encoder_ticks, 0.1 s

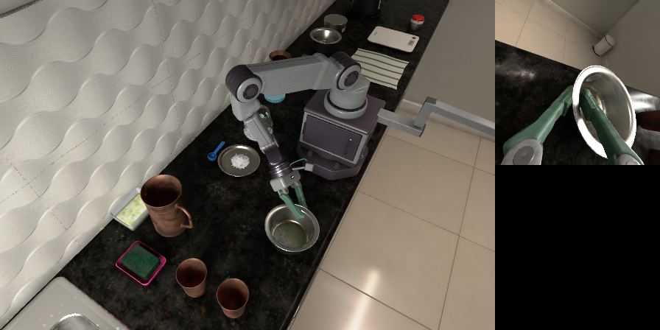R joints 30 74 131 104 57 -56, 306 28 893, 36 73 -58, 92 -17 35, 6. Camera 814 155 1690, -55 -34 -76, -52 85 1
2388,2887,3542,3227,2693,1412,6

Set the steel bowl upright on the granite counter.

2388,2887,3542,3228,2693,1410,0
